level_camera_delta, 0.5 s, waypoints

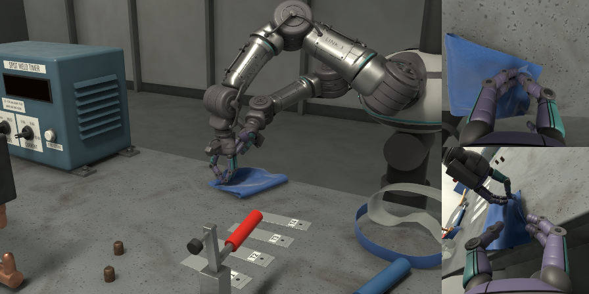R 34 374 1019, -38 39 -84, -61 57 55, 27, tips 0 -20 96, 8 19 97, -8 18 97. L 1 395 921, 0 100 0, -84 0 54, 0, tips 0 8 96, 8 -2 97, -8 -2 96. Camera 1272, -1 33 94, 100 2 0

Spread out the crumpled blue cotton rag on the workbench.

R506497538483504484499t500500500i500499500m500500500 L500501500500500500500t500486493i500511494m500511494
